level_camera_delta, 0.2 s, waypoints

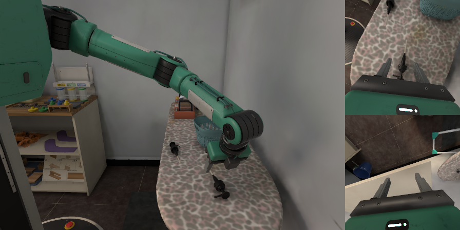R -291 166 84, 33 94 -8, 23 0 97, 71. L 139 377 541, -11 87 48, 98 1 21, 62. Base. Camera 1170, 0 35 94, 100 1 0

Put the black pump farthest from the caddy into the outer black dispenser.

R500500500501501500500 L500500500499499499500 B500500500
